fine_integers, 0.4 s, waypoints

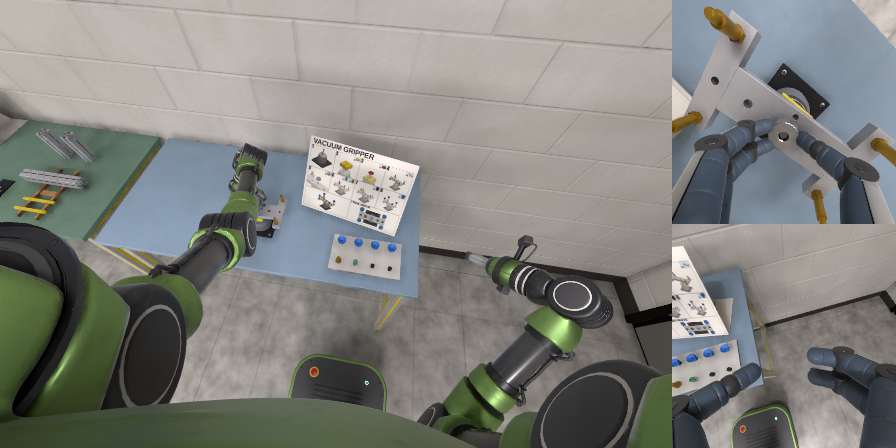R 443 -329 332, 59 -13 -80, -20 -98 1, 44, tips 0 -31 129, 12 30 131, -12 30 131. L 629 422 128, 4 -6 -100, -56 83 -7, 22, tips 0 21 144, 12 -19 146, -12 -17 146. Base. Camera 102 13 969, 51 9 -85, 18 -98 0
44323,-32930,33165,28949,-2951,9751,4381,0,-3090,12927,1151,2988,13085,-1151,3013,13104,62879,42232,12783,-9123,29856,-1057,2170,0,2080,14422,1151,-1923,14605,-1152,-1678,14610,0,0,0

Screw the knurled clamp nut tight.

44306,-32898,33174,29017,-2800,9882,4369,0,-3070,12924,1152,2996,13076,-1152,3020,13095,62806,42249,12878,3186,31260,-938,742,0,-325,13421,1152,82,13805,-1152,325,13803,6,19,2
